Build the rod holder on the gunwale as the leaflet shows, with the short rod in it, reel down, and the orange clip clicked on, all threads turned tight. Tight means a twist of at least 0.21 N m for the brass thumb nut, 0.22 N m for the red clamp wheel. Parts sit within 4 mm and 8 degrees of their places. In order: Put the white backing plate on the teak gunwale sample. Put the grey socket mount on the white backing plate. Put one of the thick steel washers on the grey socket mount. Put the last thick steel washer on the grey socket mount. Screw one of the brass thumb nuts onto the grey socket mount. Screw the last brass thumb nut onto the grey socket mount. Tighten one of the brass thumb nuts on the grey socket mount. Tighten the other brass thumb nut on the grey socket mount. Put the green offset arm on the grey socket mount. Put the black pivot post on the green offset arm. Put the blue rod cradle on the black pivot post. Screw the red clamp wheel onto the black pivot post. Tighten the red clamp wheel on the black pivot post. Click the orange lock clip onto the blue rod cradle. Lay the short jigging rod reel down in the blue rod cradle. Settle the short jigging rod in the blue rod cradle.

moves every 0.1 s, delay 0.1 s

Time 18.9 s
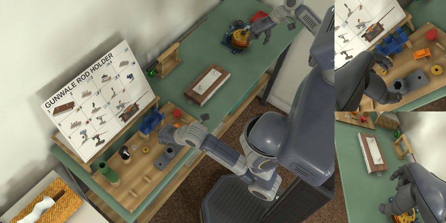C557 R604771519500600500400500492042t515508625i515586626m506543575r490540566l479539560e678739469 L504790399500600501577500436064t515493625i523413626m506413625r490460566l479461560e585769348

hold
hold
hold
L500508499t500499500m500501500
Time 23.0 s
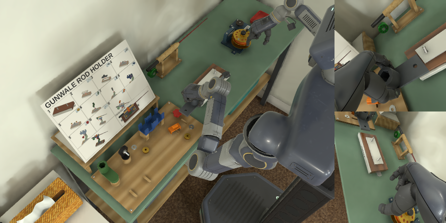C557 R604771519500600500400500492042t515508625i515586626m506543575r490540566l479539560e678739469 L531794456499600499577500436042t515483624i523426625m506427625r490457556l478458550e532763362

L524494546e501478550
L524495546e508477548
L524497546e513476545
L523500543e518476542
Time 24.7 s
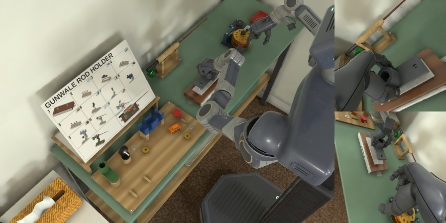C557 R604771519500600500400500492042t515508625i515586626m506543575r490540566l479539560e678740469 L548797493500600501576501435042t515483624i523426625m506427625r490457556l478458550e541745399

L500504498
L500504499
L500504499
L500504498
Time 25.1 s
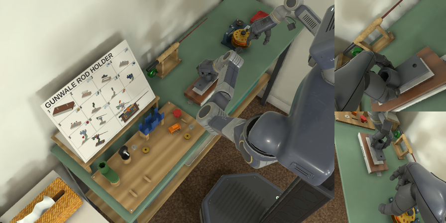C557 R604771519500600500400500492042t515508625i515586626m506543575r490540566l479539560e678740469 L548799493501600502576501434042t515483624i523427625m506426626r490457556l478458550e541745399

L500503498
L500503499
L501504499
L501504499
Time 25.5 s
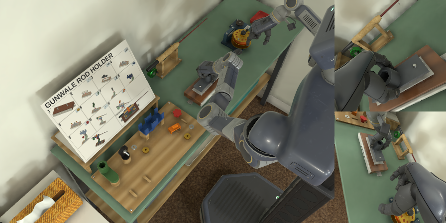C557 R604771519500600500400500492042t515508625i515586626m506543575r490540566l479539560e678740469 L548802493501600501576500435042t515483624i523427625m507426626r490457556l478458550e542746399

L500503498
L500503498
L500504499
L500503499
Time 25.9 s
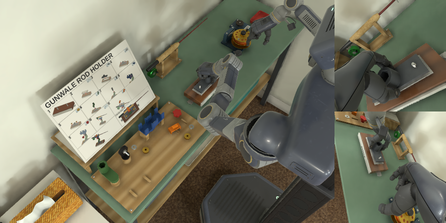C557 R604771519500600500400500492042t515508625i515586626m506543575r490540566l479539560e678740469 L548804493501600501576501435042t515483624i523427626m507426626r490457556l478458550e542746399

hold
hold
L500500498t502472493i499515496m499514495
Lt501488498i500506499m500506498
Lt500501500i500499500m500499500
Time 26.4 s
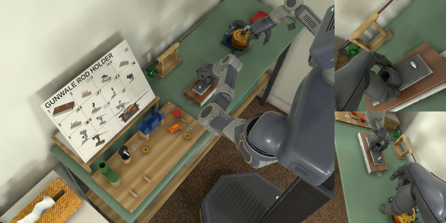C557 R604771519500600500400500492042t515508625i515586626m506543575r490540566l479539560e678740469 L548805493500600502576501434042t515484624i524427626m506426626r490457556l478458550e542746399

Lt500501500i500498500m500498500
Lt500502500i499497500m500497500
Lt500503500i500496500m500496500
Lt500509500i500490500m500490500r500502504l500502503
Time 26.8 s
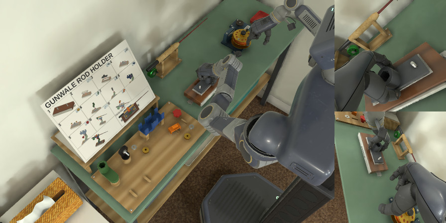C557 R604771519500600500400500492042t515508625i515586626m506543575r490540566l479539560e678740469 L548805493501600501576501434049t515487624i523423626m506423625r490457556l478458550e542746399

Lt500508500m500490500r500501504l500501503
Lt500504500m500493500r500502507l501502506
Ll501501503
L500498499i500499500r500500504
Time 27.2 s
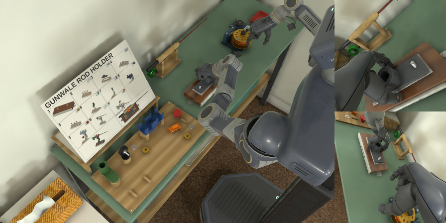C557 R604771519500600500400500492042t515508625i515586626m506543575r490540566l479539560e678740469 L548805493501600501576501434064t515493624i524414626m506414625r490459562l478460556e542746399

L500494499r500500502l500500502
L500488499r500500502
L500482498
L500479498r500500502l500500502
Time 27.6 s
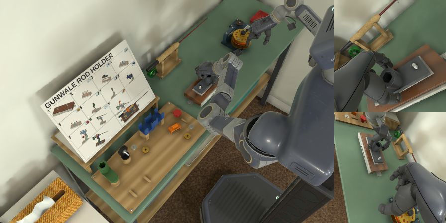C557 R604771519500600500400500492042t515508625i515586626m506543575r490540566l479539560e678740469 L548800493501600502576501435064t515493624i524414626m506414625r490459565l478460558e541746399

L500481499r500501501
L500486499
L500492498
hold
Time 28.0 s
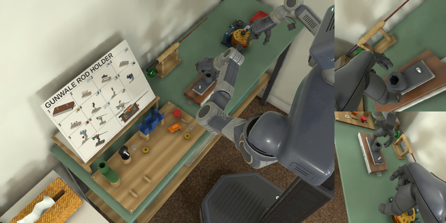C557 R604771519500600500400500492042t515508625i515586626m506543575r490540566l479539560e678740469 L548794493501600502576501435064t515493624i524414626m506414625r490460566l478460559e540745399

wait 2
Lt500501500i499498500m500503499
Lt500506501i497492501m499520492
Lt500513500i494485500m499536474
Lt500516499i493484498m500537459
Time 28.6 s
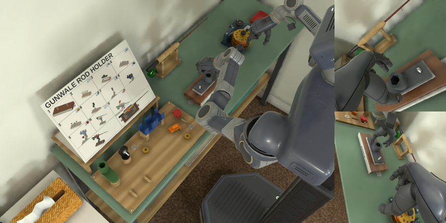C557 R604771519500600500400500492042t515508625i515586626m506543575r490540566l479539560e678740469 L548794492501600502576501434065t515497625i522408626m506426621r490460566l478460559e540745399

Lt501513498i496490497m498521460
Lm500509475
Li497497499m501502494
Lt500501500m501501496
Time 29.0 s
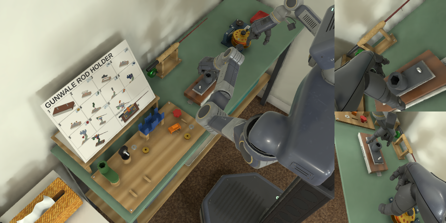C557 R604771519500600500400500492042t515508625i515586626m506543575r490540566l479539560e678740469 L548794492501600502576501434070t516512623i517398625m506456577r490460566l478460559e540745399

hold
Lt500498501i500502501m500500497
L498499492t499489502i500511502
L495498483500501500500t499487501i500513501e488507487
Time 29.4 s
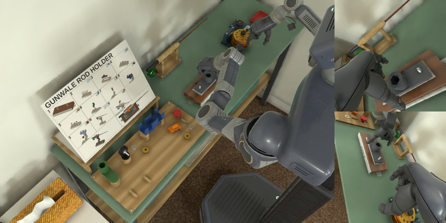C557 R604771519500600500400500492042t515508625i515586626m506543575r490540566l479539560e678740469 L548794492501600502576501434070t515511623i515396624m506457574r490460566l478460559e540745399

L491500474500505501500t500488500i500511500e483513477
L488502468500510501500t500491497i500505498e482518467
L487503462500513500500t500491491i500508488e482522457
L486504457500515500500t501488483i501512482e485523450
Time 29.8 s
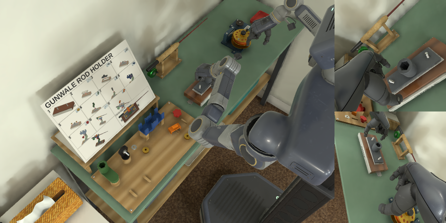C557 R604771519500600500400500492042t515508625i515586626m506543575r490540566l479539560e678739469 L543795480500600502568501427047t515495623i515411625m506457574r490460566l478460559e534751389

L485505455500515501500t501491485i501510484e492523446
L485505454500514501500t501489490i501509492e500521445
L485505454500514500500t500492498i500503500e507519444
L484506454500514500500t500494498i501506498m500500498r500499499l501500499e516517445
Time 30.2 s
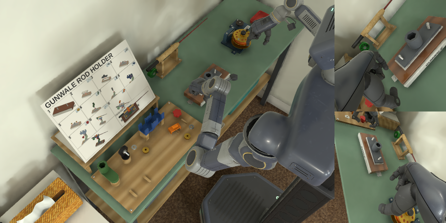C557 R604771519500600500400500492042t515508625i515586626m506543575r490540566l479539560e678740469 L536797458499600502548502412024t517480607i516426608m506457574r490460566l478460559e531763358

L484507455500514501500t500497500i501505500m501500500r500499500l501501500e530516449
L485508457499515501500m500500501e551518459
L486509462499513500500m500500501r500500501e564515476
L488510468500508500500t501498500e575510497
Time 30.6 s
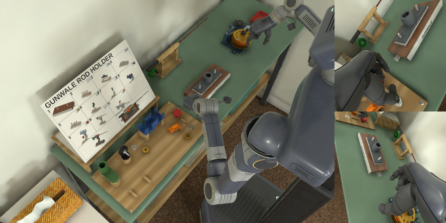C557 R604771519500600500400500492042t515508625i515586626m506543575r490540566l479539560e678739469 L531800442500600503530503405019t517477607i517431608m506457574r490459566l479461559e545769342

L491511476500505501500t500496498i500505498m500500499r500500499e572503513
L494512484t501491497i502510496m500500497r500500497l500499498
L498512489t500499500i500499500m500499500r500501500l500499500
L497505493t500502501m500500501r500500501l500500501
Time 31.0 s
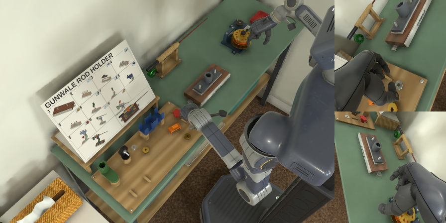C557 R604771519500600500400500492042t515508625i515586626m506543575r490540566l479539560e678739469 L528805434499600503524504403009t517471605i518437605m506457573r490460564l479461558e575771345

hold
hold
L501500499
L501501499499500502500
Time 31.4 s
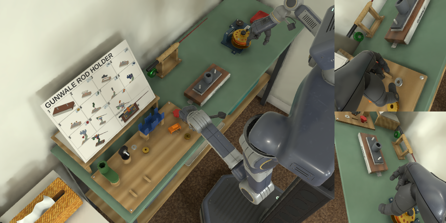C557 R604771519500600500400500491042t515508625i515586626m506543575r490540566l479539560e678739469 L527806433499600503524503403016t517475606i517431607m506456574r490460566l479461560e577771346

L501502499499501505500
L500503499498501509500
L500504498497501514500
L500506498497502516500
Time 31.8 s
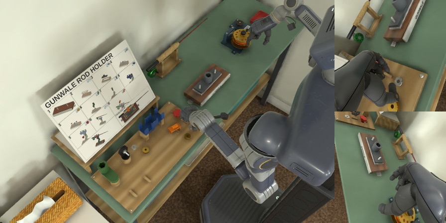C557 R604771519500600500400500492042t515508625i515586626m506543575r490540566l479539560e678739469 L526807432485599500522503402016t517475606i517431607m506456574r490460566l479461560e583770346

L501507498496503517500
L501509498497503515500
L501512498498502511500
L500514498499501506500
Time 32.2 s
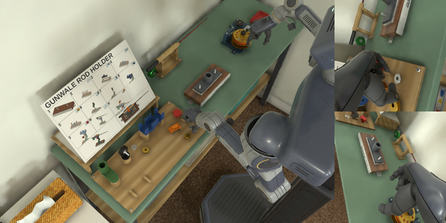C557 R604771519500600500400500492042t515508625i515586626m506543575r490540566l479539560e678739469 L526811432466594496518503402016t517475606i517431607m506456574r490460566l479461560e590768346

L499514498500500502500
L500511498
L500505499
hold
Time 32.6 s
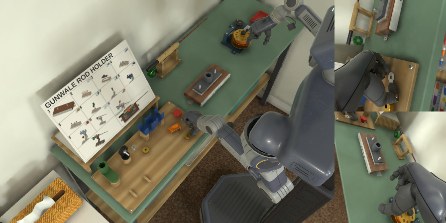C557 R604771519500600500400500492042t515508625i515586626m506543575r490540566l479539560e678739469 L526815432462593496517503402016t517475606i517431607m506456574r490460566l479461560e592767345

hold
Lt501501501
Lt501496501i500504501
hold
Li500505501
Lt501497500i501505500
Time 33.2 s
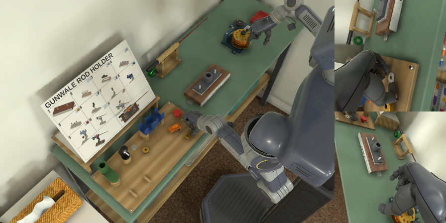C557 R604771519500600500400500492042t515508625i515586626m506543575r490540566l479539560e678739469 L526815432462593496517503402012t516473606i517433608m506457574r490460566l479461560e592767345

Li501505500
L500503498499500500500t501501500i501505500
Lt500503500i500504500e504499503
L501503497t501500500i500501500
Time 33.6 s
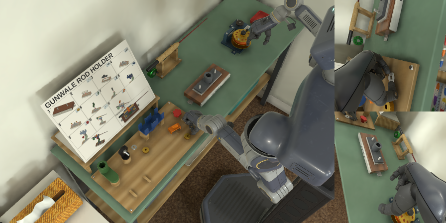C557 R604771519500600500400500492042t515508625i515586626m506543575r490540566l479539560e678739469 L525815432462592496517503402009t517472606i518438607m506457574r490460566l479461560e592767346

L501503497t501496499i500502499m500500497r500500498l500500498
Lr500500497l501500497
Li501503499m500500497
Lm500500497r500500497l501499497
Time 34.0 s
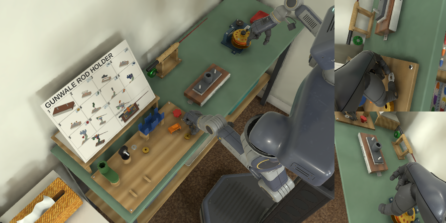C557 R604771519500600500400500492042t515508625i515586626m506543575r490540566l479539560e678739469 L526815432462592496517503402009t517470606i518437607m506457572r490460564l479461558e593767346

Lm500500497r500500497
hold
Lm500500497r500500497l500500498
L500500499500500500500
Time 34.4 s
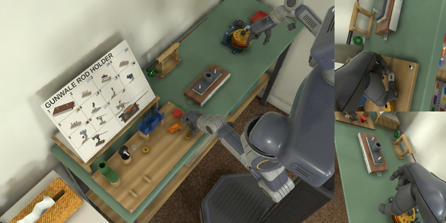C557 R604771519500600500400500492042t515508625i515586626m506543575r490540566l479539560e678739469 L525815432462592496517502402008t517470606i518437607m506457568r490460561l479460555e593767346

hold
Lm500499498r499499498l500499499
hold
L500500499
hold
Lr500498499l500500499
hold
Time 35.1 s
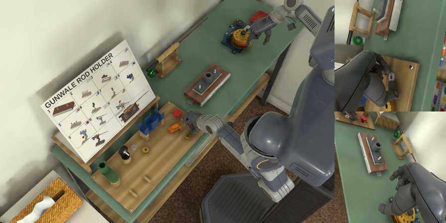C557 R604771519500600500400500492042t515508625i515586626m506543575r490540566l479539560e678739469 L525815432462592496517502402009t518470606i518437607m506455565r490457557l478459552e593767346

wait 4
Lt499499499
Lt500499500i500501500
Lt500501500i500499500
Lt500502500i500498500
Lt500504501i500496500
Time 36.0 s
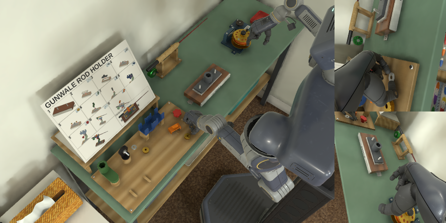C557 R604771519500600500400500492042t515508625i515586626m506543575r490540566l479539560e678739469 L525815432462592496517502402009t518470606i518437608m506455565r490457557l478459552e593767346

Lt500505501i500495500
hold
Lt500503500
Lt500502500
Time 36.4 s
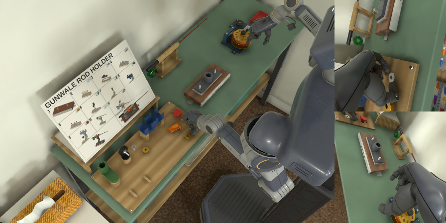C557 R604771519500600500400500492042t515508625i515586626m506543575r490540566l479539560e678739469 L525815432462592495517502402016t517475606i518431607m506455565r490457557l478459552e593767346

L501501499t500502500
L502503499
L503503499500500499500i499500500
Li499500501
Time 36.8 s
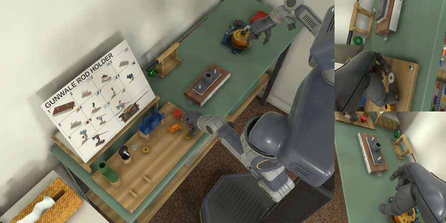C557 R604771519500600500400500492042t515508625i515586626m506543575r490540566l479539560e678739469 L526815432462592496517503402017t516476606i518431607m506455565r490457557l478459552e593767346

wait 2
Lt501496501i500504501m500501509r500503509l501502508
hold
Li500504501
L500503498t501496500i500505500
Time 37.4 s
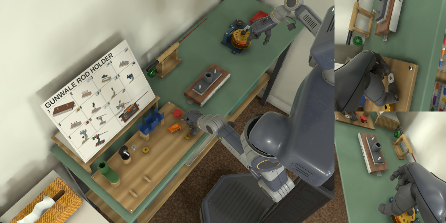C557 R604771519500600500400500492042t515508625i515586626m506543575r490540566l479539560e678739469 L526815432462593496517502402013t516474606i517434607m506457573r490460565l479461559e593767346

hold
Lt501497500i500505500
Li500502501
Lt501500500i500502500l500500499
Lt501498499i500503499m500500497r500500497l500500497
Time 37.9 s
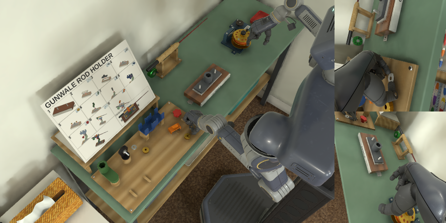C557 R604771519500600500400500492042t515508625i515586626m506543575r490540566l479539560e678739469 L526815432462593496517503402009t516471606i518437607m506457574r490460566l479461559e593767346

Ll501500497
Lt501497499i501505499m500500497r500500497
Lm500500497r500500497l501499497
hold
Lm500500497r500500497
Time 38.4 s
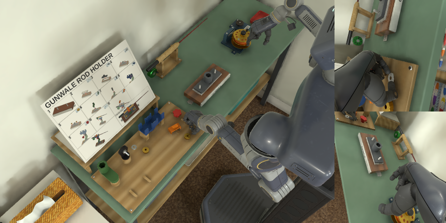C557 R604771519500600500400500492042t515508625i515586626m506543575r490540566l479539560e678739469 L526815432462593496517503402009t517471606i518437608m506456569r490460562l479461556e593767346

Lm500500497r500499497l500499498
L500501498
L500497498m500499498l500499498
L500492499
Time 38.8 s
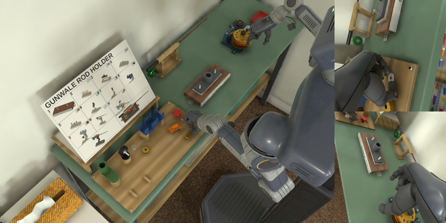C557 R604771519500600500400500492042t515508625i515586626m506543575r490540566l479539560e678739469 L526814432463593495517502402009t517470607i518438608m506456566r490460559l479459553e593767346

L501486500t500499499i500503499r500498499
L503479504t500498500i500502500m500500501r500499500l500500501
L506471513t500498500r500499501e489504507
L507473516500501499500t500496501i500504501m500501509r500501508l500502507e489504511
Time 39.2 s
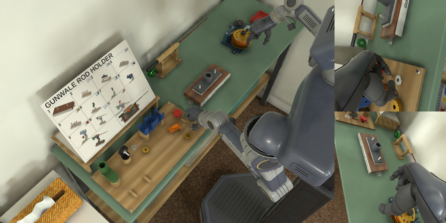C557 R604771519500600500400500492042t515508625i515586626m506543575r490540566l479539560e678739469 L527807434463593495517502402004t517468606i518442607m506456566r490458558l478459553e592767346

L504487509t500496501i500504501e495502507
Lt500496500i500504500e499500502
Lt500497500i501505500
Lt500500499i500501500
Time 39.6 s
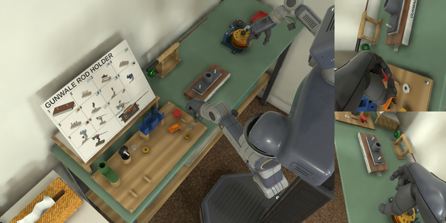C557 R604771519500600500400500492042t515508625i515586626m506543575r490540566l479539560e678739469 L529802438463593496516502401000t517464606i519446608m507457574r490459566l478461559e589768349

Lt500509501i498487500
Lt500513501i498483499
hold
Li499494500
